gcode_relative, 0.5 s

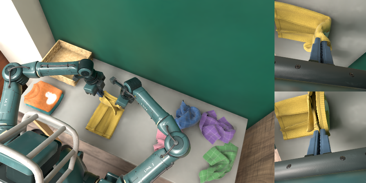R 470 -69 903, -1 30 -95, 100 1 -1, 3. L 470 35 904, 0 -24 -97, 100 -1 0, 3. Base. Camera 30 -297 1911, 46 15 -88, 39 -92 5

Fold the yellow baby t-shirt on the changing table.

T1 G91 G1 X29.0 Y0.0 Z0.2 A0.0 B0.0 C0.0 S0.0
T2 G91 G1 X28.7 Y0.0 Z0.4 A0.0 B0.0 C0.0 S4.9
M100 (base) -30.7 0.0 0.1
